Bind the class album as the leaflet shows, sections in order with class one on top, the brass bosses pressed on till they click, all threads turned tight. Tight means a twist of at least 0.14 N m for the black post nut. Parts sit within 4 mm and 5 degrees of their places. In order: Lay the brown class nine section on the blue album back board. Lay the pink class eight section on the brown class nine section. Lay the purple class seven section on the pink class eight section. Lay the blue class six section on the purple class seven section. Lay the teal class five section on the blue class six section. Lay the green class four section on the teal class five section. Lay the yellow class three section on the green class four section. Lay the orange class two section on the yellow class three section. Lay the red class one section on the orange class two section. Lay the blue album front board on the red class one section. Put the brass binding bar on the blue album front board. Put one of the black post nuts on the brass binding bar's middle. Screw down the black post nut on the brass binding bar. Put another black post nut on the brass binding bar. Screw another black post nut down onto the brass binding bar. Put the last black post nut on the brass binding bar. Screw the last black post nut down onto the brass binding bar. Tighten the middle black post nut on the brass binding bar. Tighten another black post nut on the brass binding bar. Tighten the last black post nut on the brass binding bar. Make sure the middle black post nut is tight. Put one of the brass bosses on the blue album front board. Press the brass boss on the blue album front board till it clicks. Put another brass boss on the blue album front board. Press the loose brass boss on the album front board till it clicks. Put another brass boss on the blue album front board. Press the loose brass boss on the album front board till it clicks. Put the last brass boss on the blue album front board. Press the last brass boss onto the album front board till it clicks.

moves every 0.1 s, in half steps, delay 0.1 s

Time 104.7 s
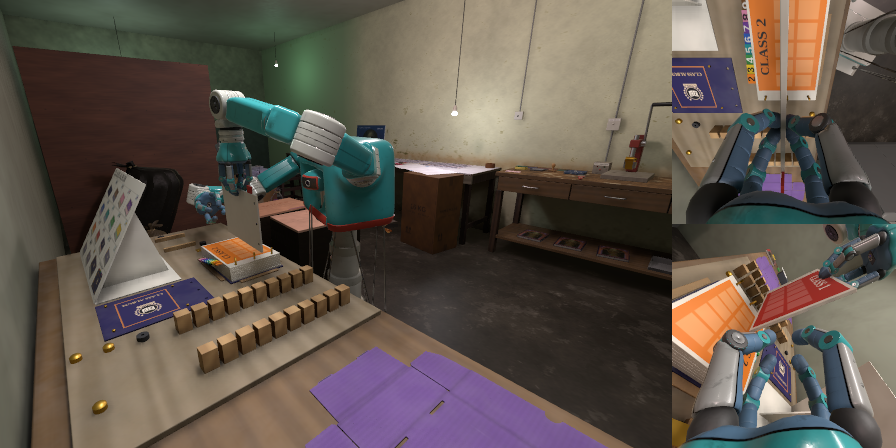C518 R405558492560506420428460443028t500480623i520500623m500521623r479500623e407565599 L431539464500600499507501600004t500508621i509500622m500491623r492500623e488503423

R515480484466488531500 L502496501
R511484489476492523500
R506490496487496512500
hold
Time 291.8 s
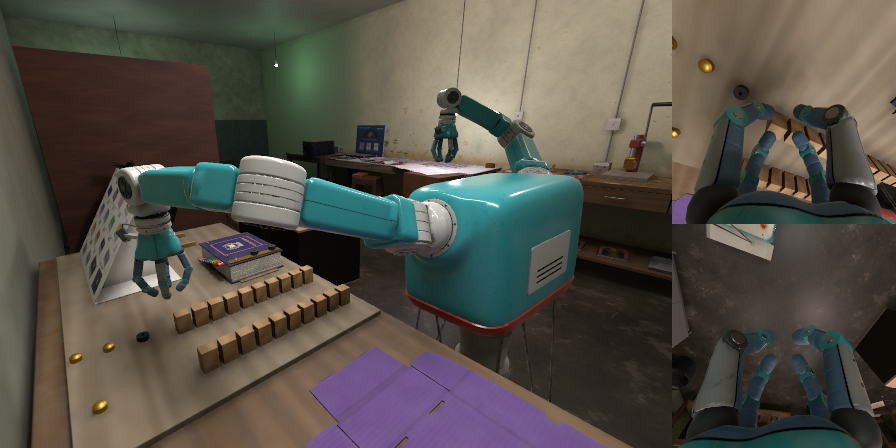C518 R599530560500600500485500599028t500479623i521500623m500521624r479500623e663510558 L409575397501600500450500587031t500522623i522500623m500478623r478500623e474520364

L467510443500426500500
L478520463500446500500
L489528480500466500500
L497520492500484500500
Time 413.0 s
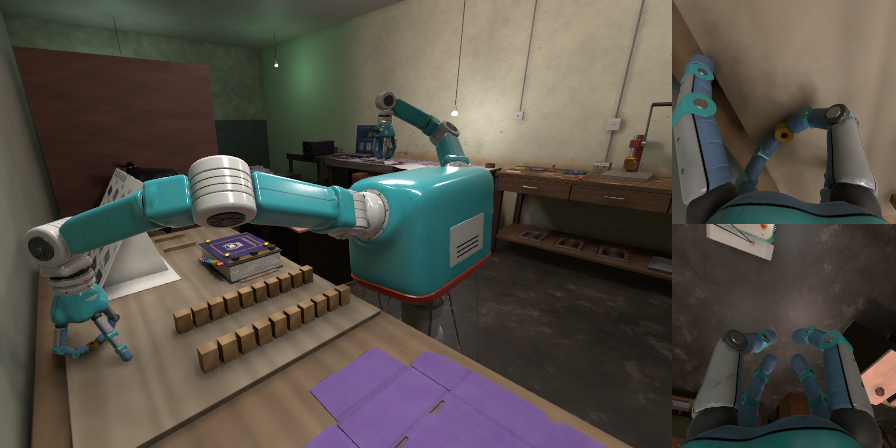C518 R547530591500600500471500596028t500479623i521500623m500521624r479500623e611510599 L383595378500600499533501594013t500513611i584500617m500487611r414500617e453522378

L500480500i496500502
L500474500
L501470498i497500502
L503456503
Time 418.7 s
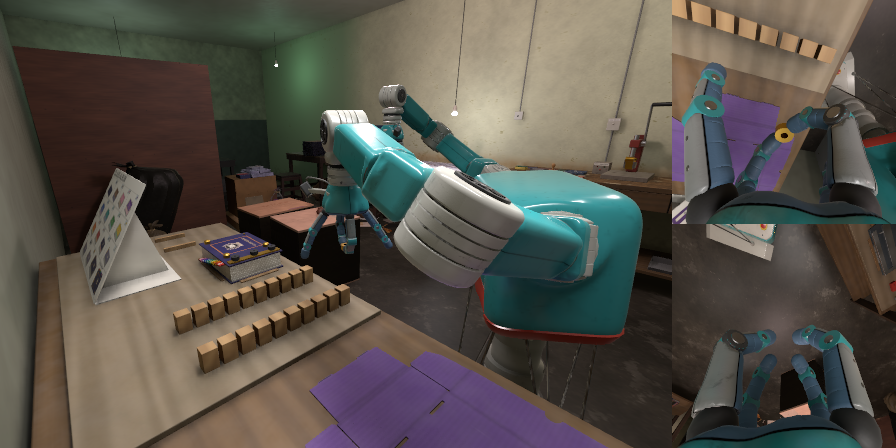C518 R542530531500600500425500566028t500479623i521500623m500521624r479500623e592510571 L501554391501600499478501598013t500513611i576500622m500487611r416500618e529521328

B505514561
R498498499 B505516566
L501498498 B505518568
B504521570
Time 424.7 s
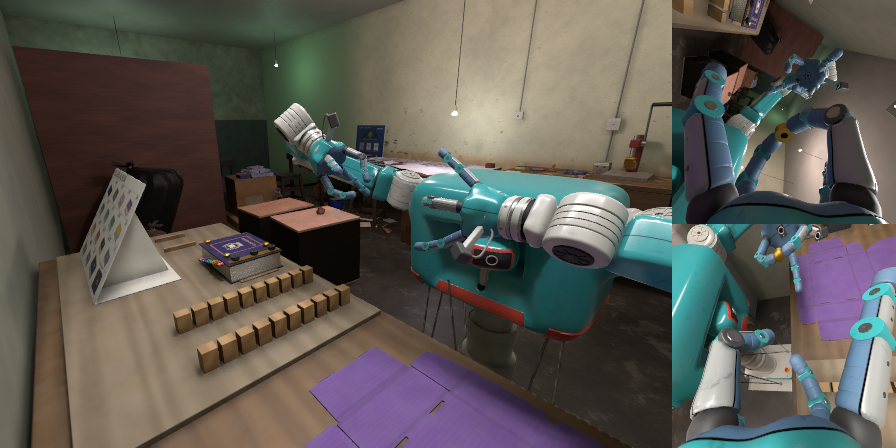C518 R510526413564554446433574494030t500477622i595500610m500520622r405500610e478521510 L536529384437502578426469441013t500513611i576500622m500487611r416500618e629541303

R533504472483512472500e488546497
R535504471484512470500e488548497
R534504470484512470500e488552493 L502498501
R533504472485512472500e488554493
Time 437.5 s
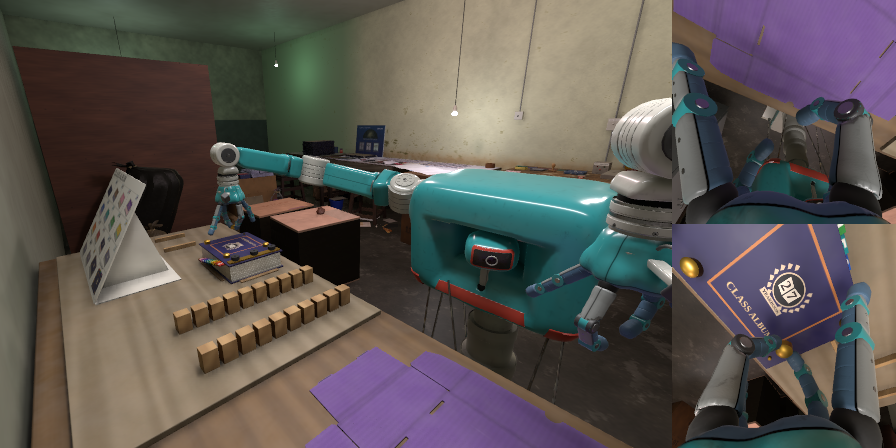C518 R418570488501600499417501556013t500487622i581500620m500513622r425500622e479534523 L571554325500600499407500463036t500525611i595500610m500475611r404500609e639518307

R495512496
R495522496
R499524497
R500522500
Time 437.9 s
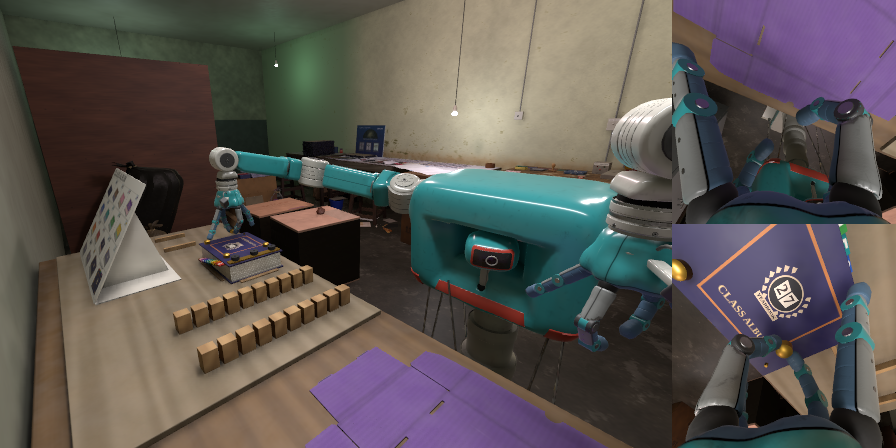C518 R417574487501600499417501556013t500487622i581500620m500513622r425500622e479535522 L571554325500600499407500463036t500525611i595500610m500475611r404500609e639518307

R502518501
R502514501
R501508503
R501506503
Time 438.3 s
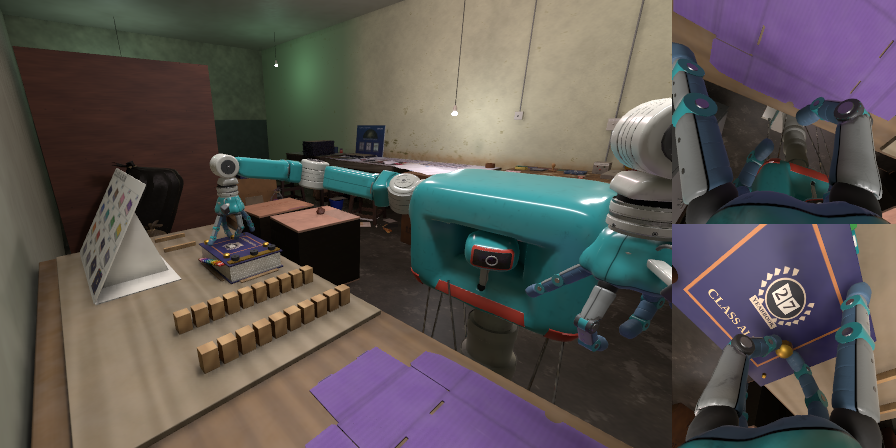C518 R417578487501600499417501556013t500487622i581500620m500513622r425500622e479537523 L571554325500600499407500463036t500525611i595500610m500475611r404500609e639518307

R502504501
hold
R500498500
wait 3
Rt500504498i502500499m500494497
Rt500501500i501500500m500499500
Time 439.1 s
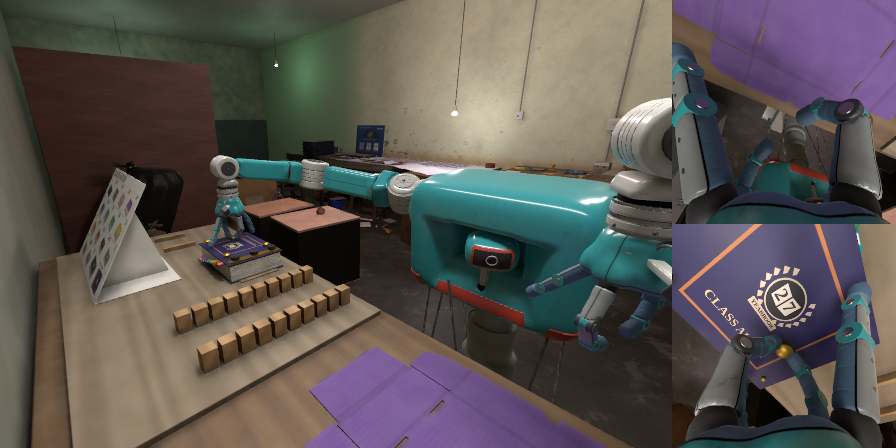C518 R417579487501600499417501556013t500487622i581500620m500513622r425500622e479537523 L571554325500600499407500463036t500525611i595500610m500475611r404500609e639518307

Rt500498500m500501500
Rt500497500m500503500
Rt500496500i499500500m500504500
Rt500493500i504500498m500507500r494500497
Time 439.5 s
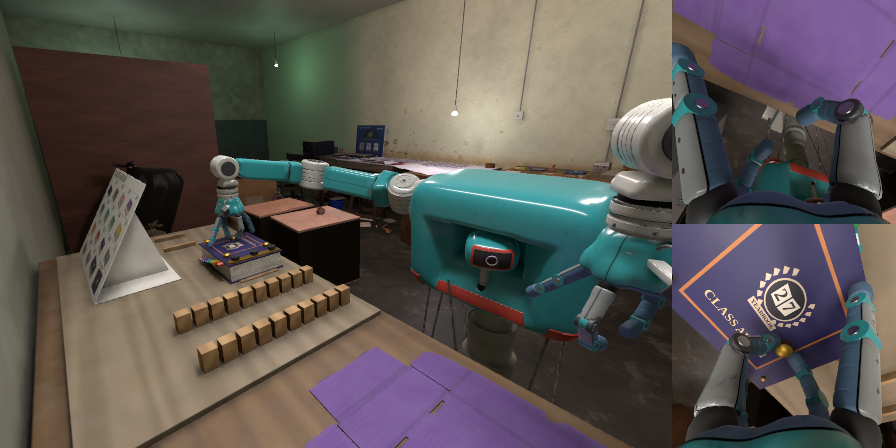C518 R417579487501600499417501556017t500485623i582500620m500515622r425500622e479537523 L571554325500600499407500463036t500525611i595500610m500475611r404500609e639518307

Rt500492501i510500494m500508501r489500494
Rt500492501i511500493m500508501r485500491
Rm500507501r487500492
Rt500496500i505500496r490500493
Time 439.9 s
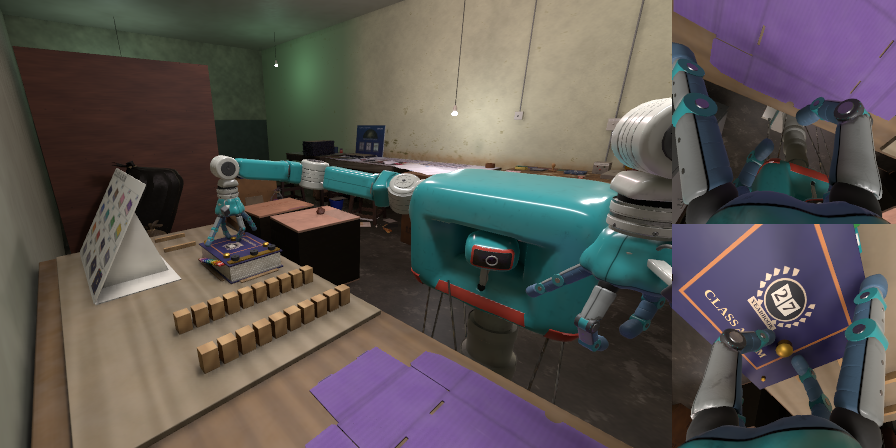C518 R417579487501600499417501556031t500477623i590500614m500522622r413500615e479537523 L571554325500600499407500463036t500525611i595500610m500475611r404500609e639518307

Ri506500495r493500494
Rt500504499i503500497m500496499r496500497
R501496503t500509498i499500500m500490497r502500502
Rt500511496i495500504m500487495r505500504
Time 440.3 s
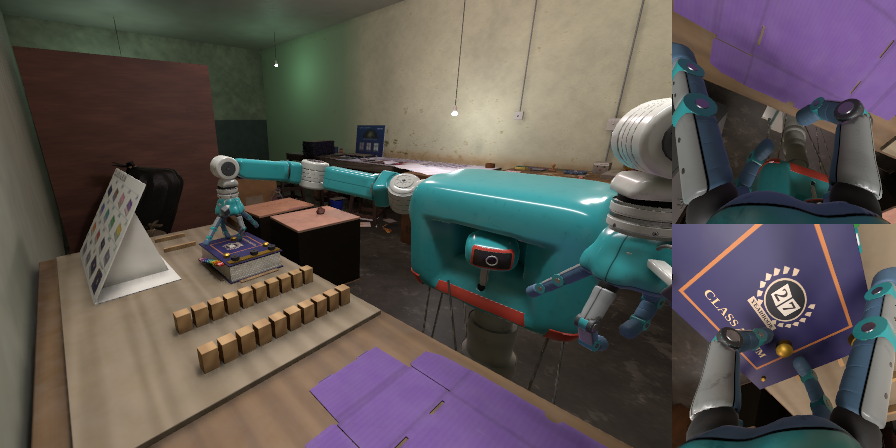C518 R417579487501600499417501556032t500477622i594500610m500523622r404500609e479537523 L571554325500600499407500463036t500525611i595500610m500475611r404500609e639518307

R502490501t500507497i495500504r505500504
R502484501t500495502i504500497m500506503r496500497
R500476500
R500468500
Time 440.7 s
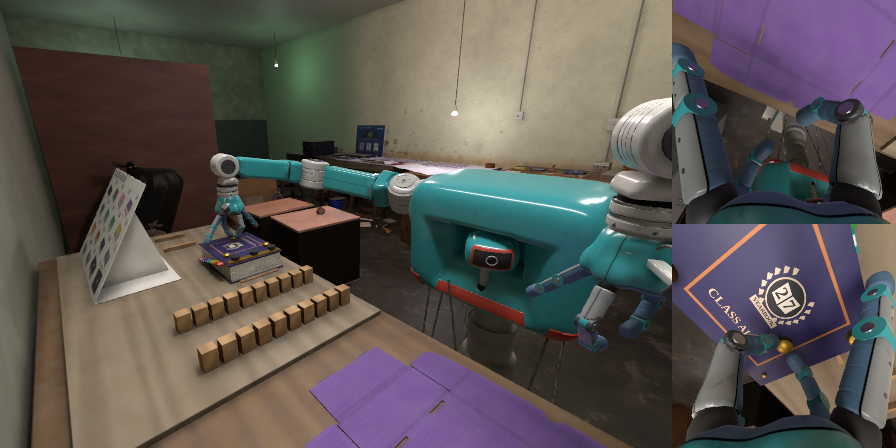C518 R417577487501600499417501556021t500482621i593500611m500516620r407500611e479537523 L571554325500600499407500463036t500525611i595500610m500475611r404500609e639518307

R502464501
R502462501
R501470503
hold
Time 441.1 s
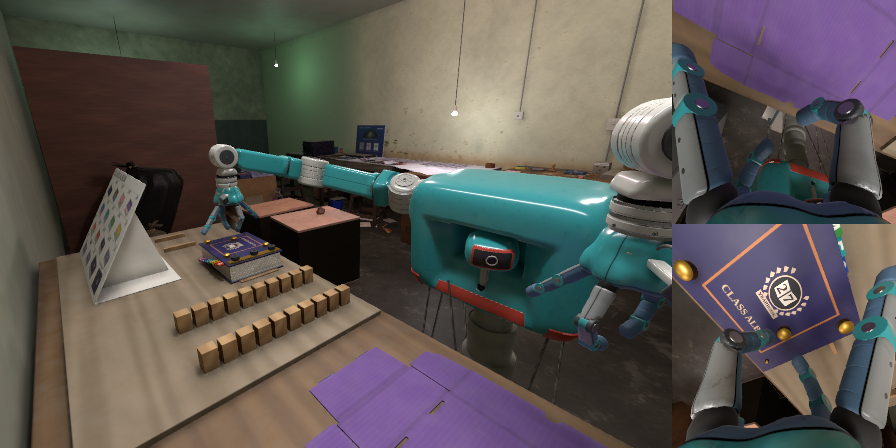C518 R417570487501600499417501556030t500478623i596500609m500522623r404500609e479535522 L571554325500600499407500463036t500525611i595500610m500475611r404500609e639518307

hold
hold
Rt500497501i499500501m500503501r501500501
Rt500488503i494500505m500515504r506500505
Rt500470505i487500510m500533505r515500511
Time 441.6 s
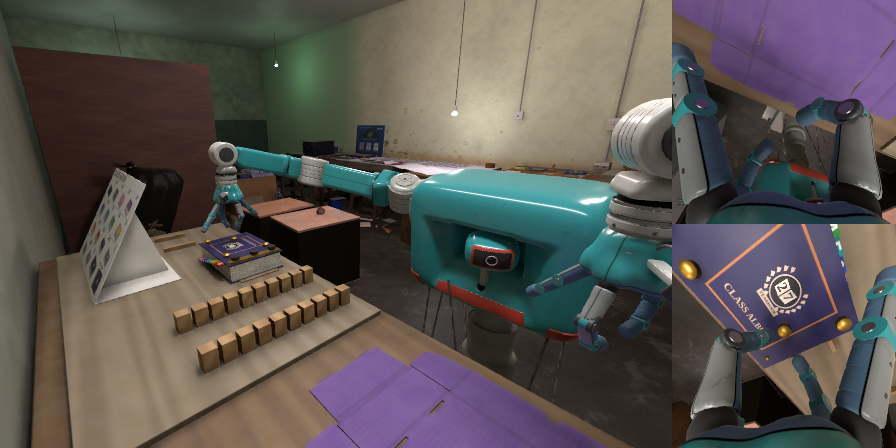C518 R417569488501600499417501556034t500476623i596500609m500523623r404500609e479534522 L571554325500600499407500463036t500525611i595500610m500475611r404500609e639518307

Rt500463502i483500511m500537501r520500512
Rt500464497i484500509m500536496r517500509
R502496501i487500506m500523495r511500505
Rt500488496i493500503
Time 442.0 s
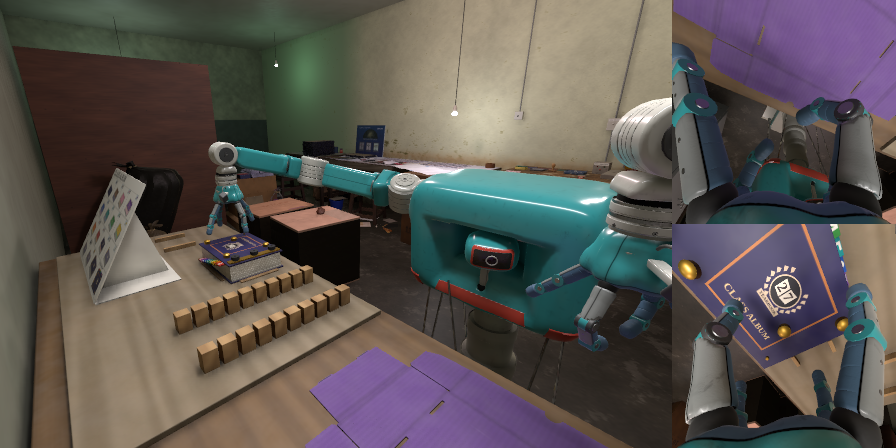C518 R417569488501600499417501556117t500435626i578500621m500564626r424500621e479534522 L571554325500600499407500463036t500525611i595500610m500475611r404500609e639518307

hold
Rt500497499
Rt500499500
Rt500511500i491500500m500492499r509500500
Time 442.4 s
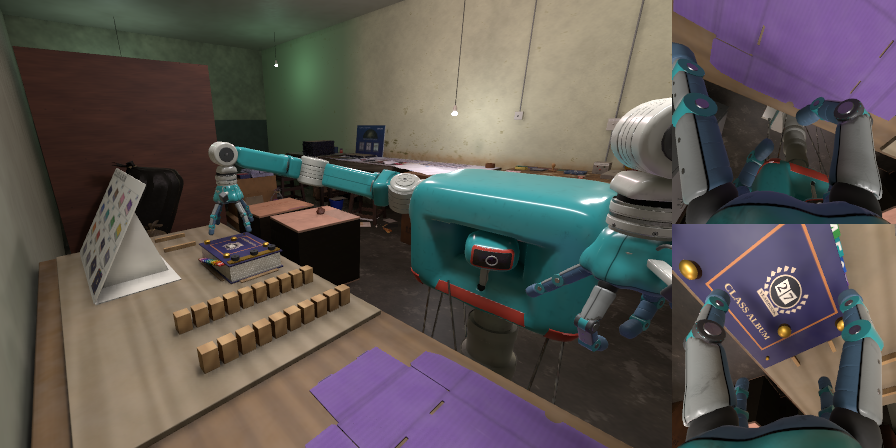C518 R417569487501600499417501556126t500427623i573500623m500572623r427500623e479534522 L571554325500600499407500463036t500525611i595500610m500475611r404500609e639518307

Rt500513500i488500500m500489499r513500500
Rt500511500i489500500m500489500r512500500
Rt500507500i489500500m500489500r511500500
Rt500506500i489500500m500488500r512500500
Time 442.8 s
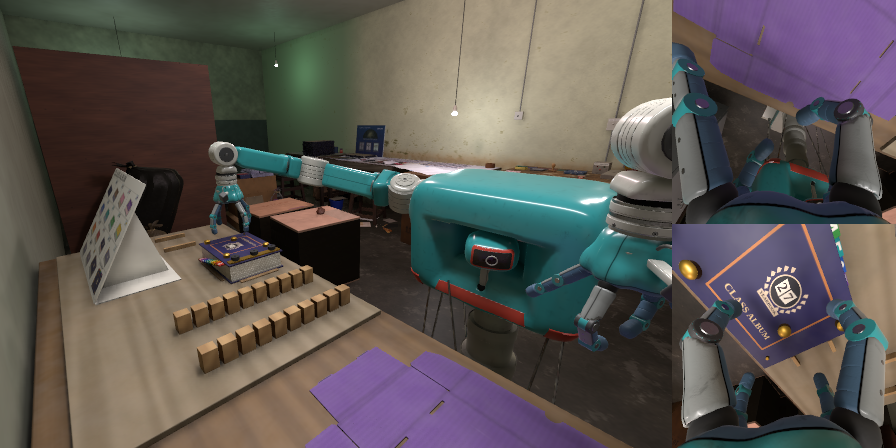C518 R417569488501600499417501556108t500440623i561500623m500560623r440500623e479534522 L571554325500600499407500463036t500525611i595500610m500475611r404500609e639518307

Rt500505500i489500500m500489500r512500500
Rt500505500i489500500m500489500r512500500
Rt500507500i489500500m500488500r512500500
Rt500508500i489500500m500488500r512500500
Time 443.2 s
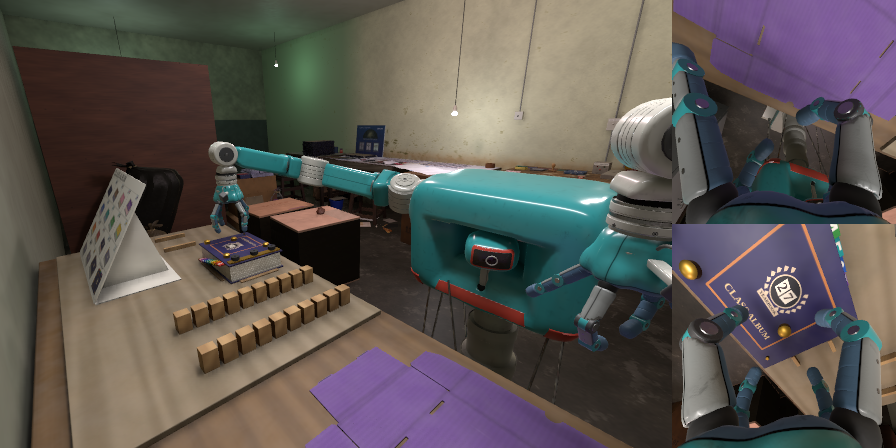C518 R417569488501600499417501556087t500447624i547500623m500547623r454500623e479534522 L571554325500600499407500463036t500525611i595500610m500475611r404500609e639518307

Rt500509500i488500500m500488500r512500500
Rt500509500i488500500m500488500r512500500
Rt500509500i488500500m500488500r512500500
Rt500512500i487500500m500487500r512500500
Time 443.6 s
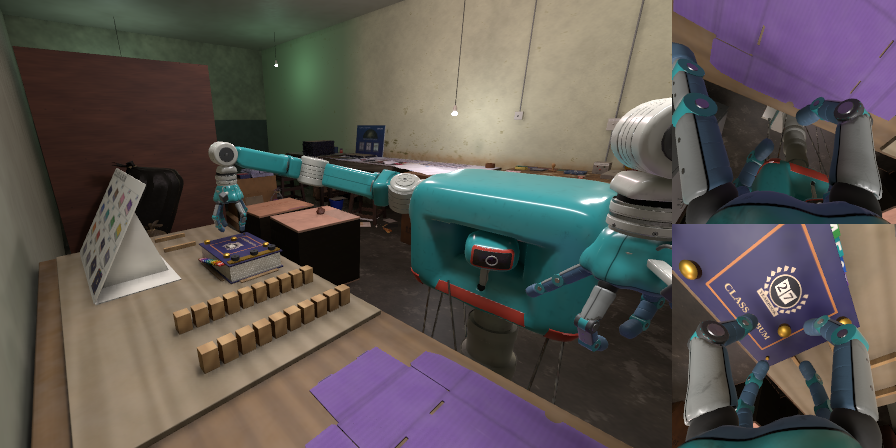C518 R417569488501600499417501556062t500458624i534500624m500533623r468500623e479534522 L571554325500600499407500463036t500525611i595500610m500475611r404500609e639518307

Rt500513500i488500500m500489500r505500500
Rt500513500i494500500m500494500r506500500
Rt500511499i497500499m500498499r502500499
Rt500504498i492500497m500493497r509500497
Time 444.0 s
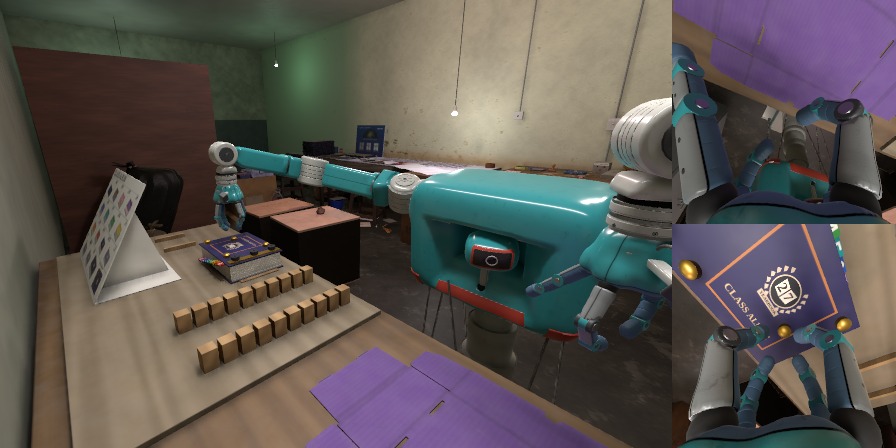C518 R417569488501600499417501556035t500473624i523500624m500522624r477500623e479534522 L571554325500600499407500463036t500525611i595500610m500475611r404500609e639518307

Rt500503500i498500500m500499500r502500500
Rt500502499i497500499m500498499r502500499
Rt500506499i495500498m500494498r505500498
Rt500502501i501500501m500501501r499500501
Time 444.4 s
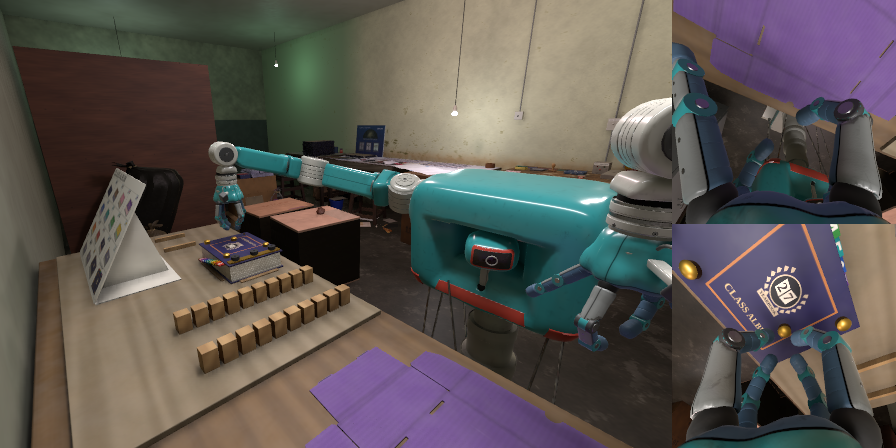C518 R417569488501600499417501556027t500478622i519500622m500519622r481500622e479534522 L571554325500600499407500463036t500525611i595500610m500475611r404500609e639518307

Rt500501500i498500500m500499500r501500500
Rt500499501i504500502m500504502r497500502
R502496501
hold
Ri501500500
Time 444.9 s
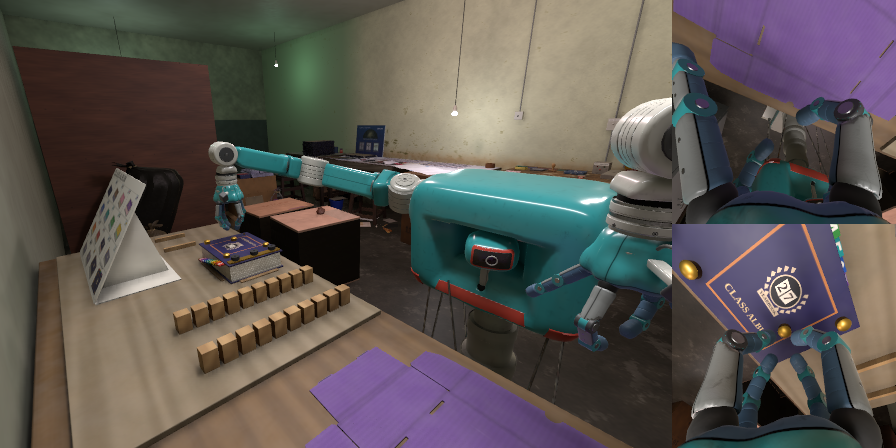C518 R417569487501600499417501556027t500479623i520500623m500520623r480500623e479534522 L571554325500600499407500463036t500525611i595500610m500475611r404500609e639518307

R501496503
R501494503
hold
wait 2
R502496501
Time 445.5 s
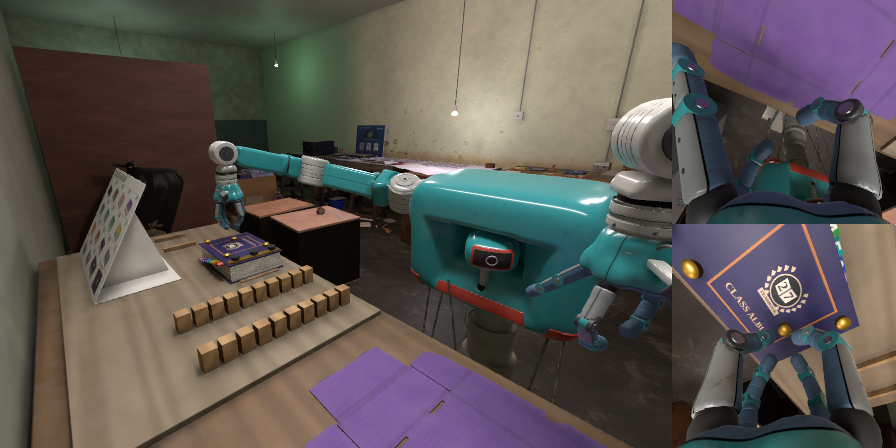C518 R417569488501600499417501556027t500479623i520500623m500520623r480500623e479534522 L571554325500600499407500463036t500525611i595500610m500475611r404500609e639518307

hold
hold
R501496503
R501494503
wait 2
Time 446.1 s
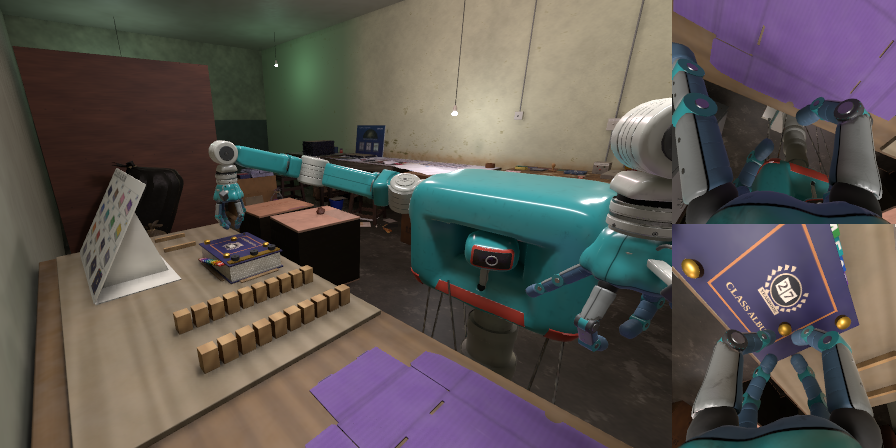C518 R417568488501600499417501556027t500479623i520500623m500520623r480500623e479534522 L571554325500600499407500463036t500525611i595500610m500475611r404500609e639518307

hold
R502496501
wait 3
R501496503
hold
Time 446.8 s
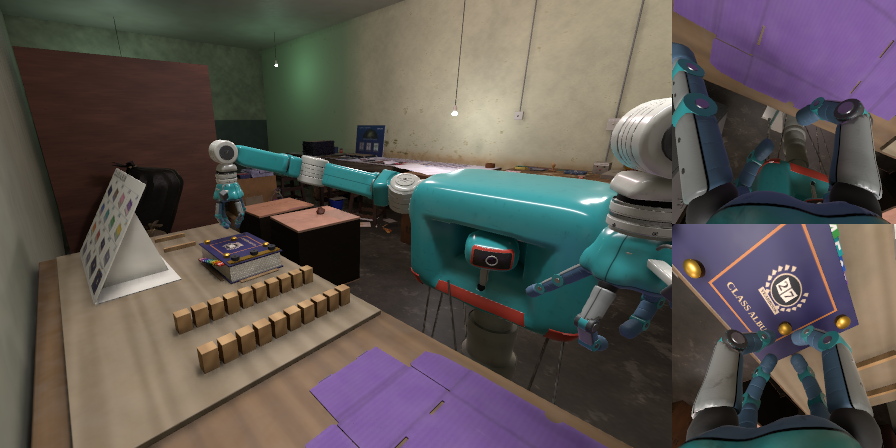C518 R417568488501600499417501556027t500479623i520500623m500520623r480500623e479534522 L571554325500600499407500463036t500525611i595500610m500475611r404500609e639518307

hold
R502496501
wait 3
R501510498
R500522496e501502503
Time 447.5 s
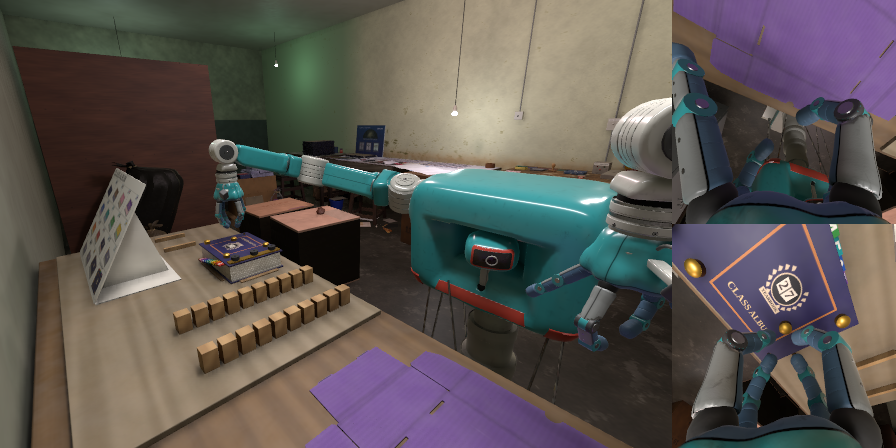C518 R417568488501600499417501556027t500479623i520500623m500520623r480500623e479534522 L571554325500600499407500463036t500525611i595500610m500475611r404500609e639518307

R501532498
R502534501
R502534501
R500526500t500504500i496500500m500495500r504500500
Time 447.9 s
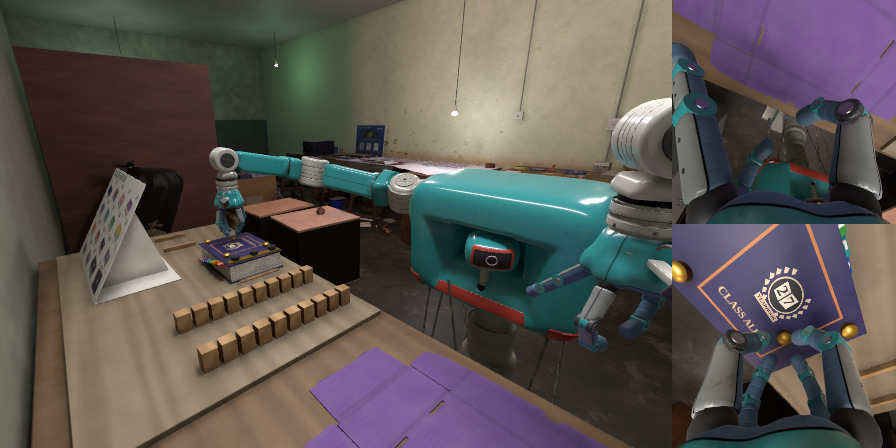C518 R417574487501600499417501556027t500479623i520500623m500520623r480500623e479535523 L571554325500600499407500463036t500525611i595500610m500475611r404500609e639518307

R502518501t500505500i495500500r505500500
R502510501t500505500i495500500m500494500r505500500
Rt500505500i495500500m500494500r506500500
Rt500505500i495500500m500494500r506500500
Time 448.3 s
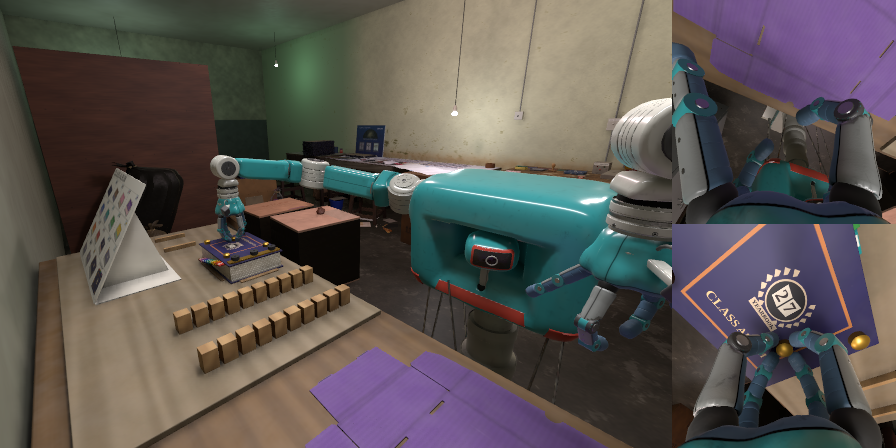C518 R417579487500600499418501557019t500484623i516500623m500516623r484500623e479536524 L571554325500600499407500463036t500525611i595500610m500475611r404500609e639518307

Rm500498500r504500500
R502502501t500503498i494500497m500493497r506500497
Rt500507495i489500493m500488493r511500493
Rt500509494i486500491m500485491r514500491
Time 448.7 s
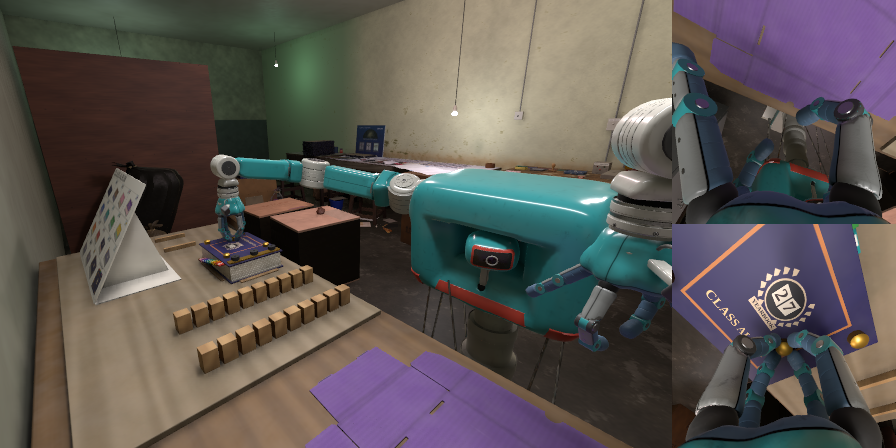C518 R417579487500600499418501557015t500486624i514500624m500514624r486500624e479536524 L571554325500600499407500463036t500525611i595500610m500475611r404500609e639518307

Rm500486492
Ri487500493m500487493r513500493
Rt500508496i488500494
R502494501
R502488501
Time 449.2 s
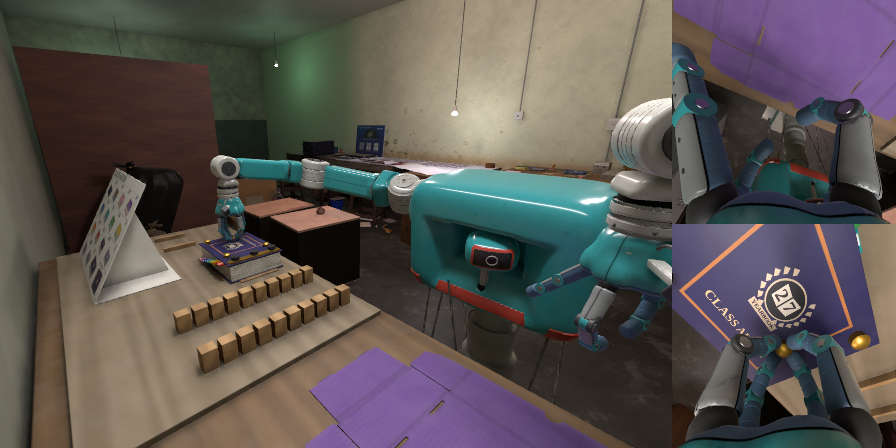C518 R417579487500600499417501556013t500487622i513500622m500513623r487500623e479536524 L571554325500600499407500463036t500525611i595500610m500475611r404500609e639518307

R500480500
R501472503
R504460510
R508454523
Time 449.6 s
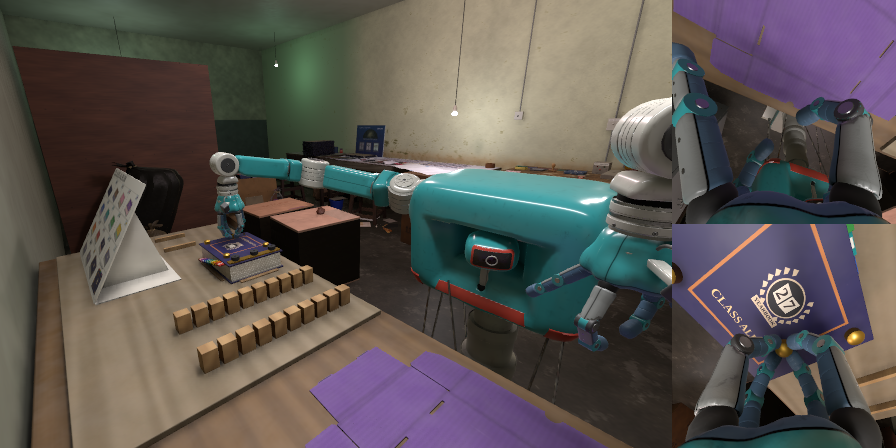C518 R417577487501600499417501556013t500487623i513500623m500513623r487500623e479536523 L571554325500600499407500463036t500525611i595500610m500475611r404500609e639518307

R517462548
R523476566
R522496558
R514512536
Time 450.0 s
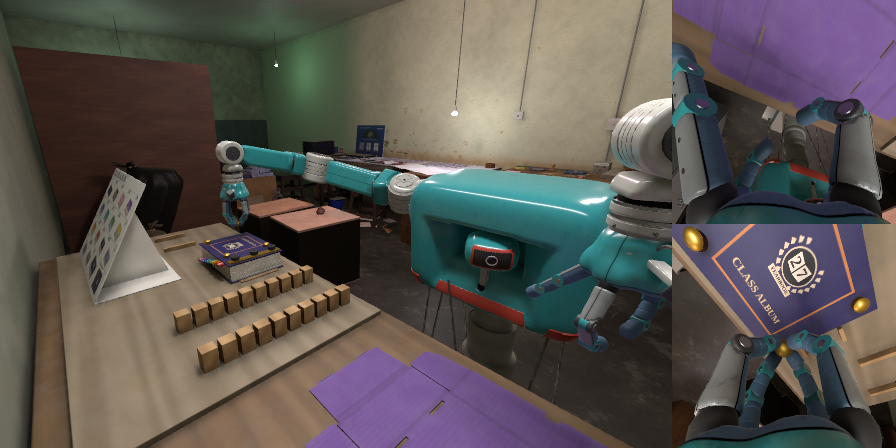C518 R420569496500600499417501556013t500487623i513500623m500513623r487500623e483532529 L571554325500600499407500463036t500525611i595500610m500475611r404500609e639518307

R507512514
hold
R502498501
hold
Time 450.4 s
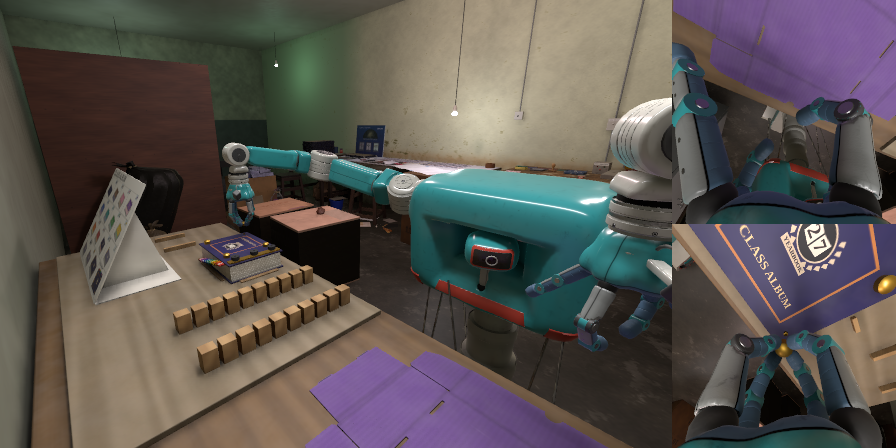C518 R422571501500600499417501556013t500487623i513500623m500513623r487500623e486531533 L571554325500600499407500463036t500525611i595500610m500475611r404500609e639518307

R499500502
R498510504
R497522503
R499526502
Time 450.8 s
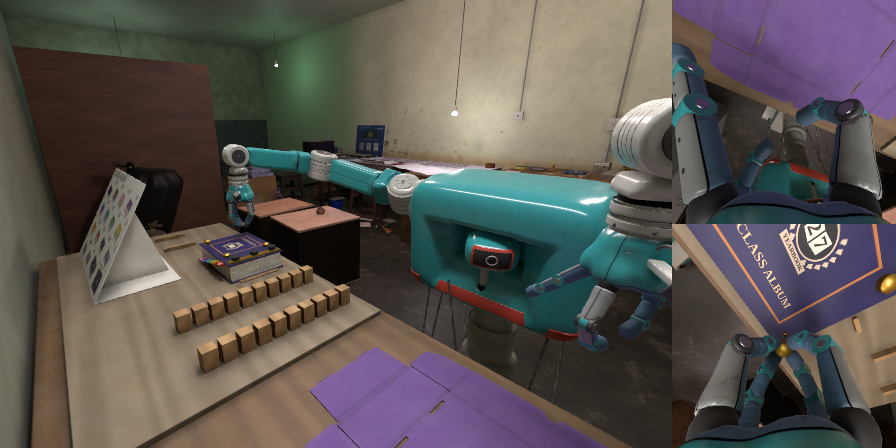C518 R422573501501600499417501556013t500487623i513500623m500513623r487500623e486531533 L571554325500600499407500463036t500525611i595500610m500475611r404500609e639518307

R499522502
R501516503
R502512501
R502508501
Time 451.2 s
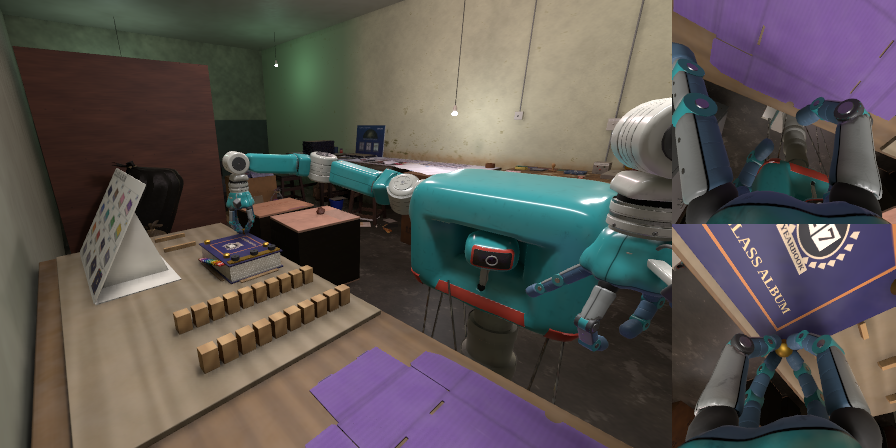C518 R421578501501600499417501556013t500487623i513500623m500513623r487500623e486532533 L571554325500600499407500463036t500525611i595500610m500475611r404500609e639518307

R502504501
R502504501
R500504500
hold
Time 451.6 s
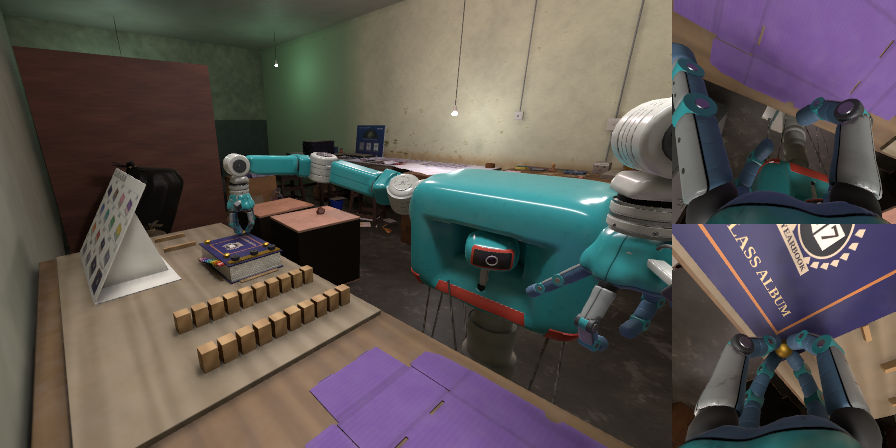C518 R421579501500600499418501557013t500487623i513500622m500513623r487500623e486533534 L571554325500600499407500463036t500525611i595500610m500475611r404500609e639518307

hold
Rt500506497i491500496m500491496r509500496
R498504499t500502499i497500499m500497499r503500499
R498500499t500499500i501500500m500501500r499500500
R498498499t500498500i502500500m500502500r498500500
R498496499t500498500i502500500m500502500
R500494500
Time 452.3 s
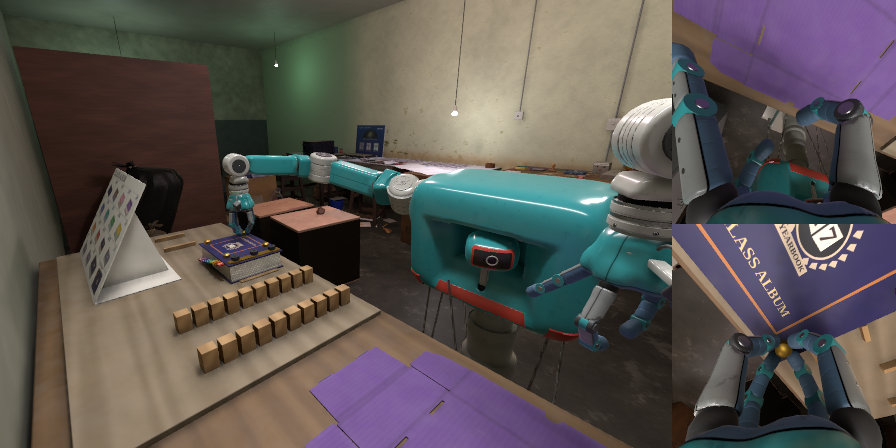C518 R421579501501600499417501556016t500485623i515500623m500514623r485500623e486533533 L571554325500600499407500463036t500525611i595500610m500475611r404500609e639518307

hold
Rt500504500i496500500m500496500
hold
Rt500503500i495500500m500495500
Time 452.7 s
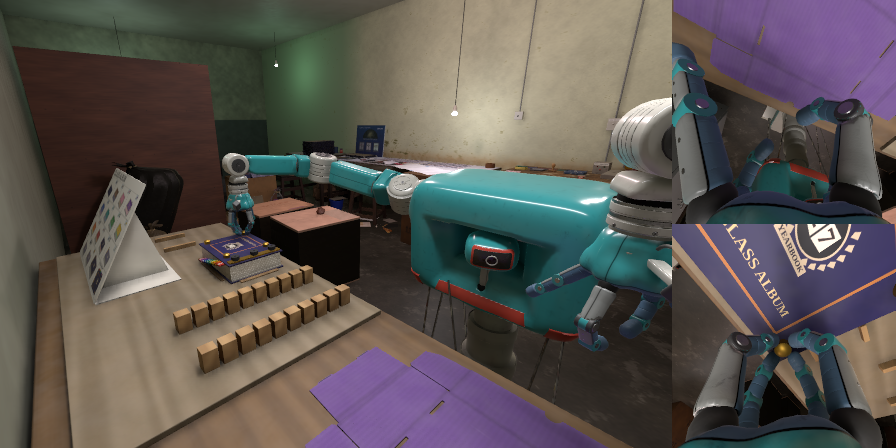C518 R421579501501600499417501556017t500484623i515500623m500515623r484500623e486533533 L571554325500600499407500463036t500525611i595500610m500475611r404500609e639518307

Rt500501499i499500499m500498499
Rt500511494i486500492m500485491r515500492
Rt500520488i474500482m500473481r527500483
Rt500519489i475500483
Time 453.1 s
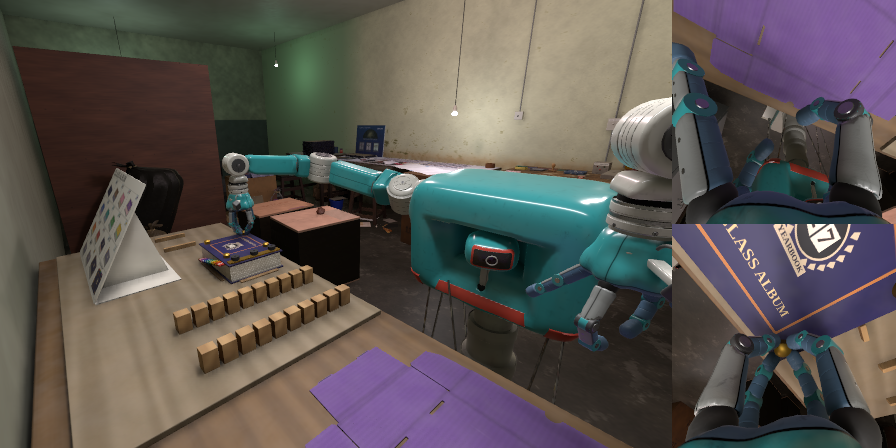C518 R421579501501600499417501556014t500486623i512500623m500513623r485500623e486533533 L571554325500600499407500463036t500525611i595500610m500475611r404500609e639518307

Rt500518489
Ri476500483m500474482r525500483
Rt500519488i475500482m500473481r526500483
R502500501r526500482
R502502501t500520487i474500481m500472480r527500481
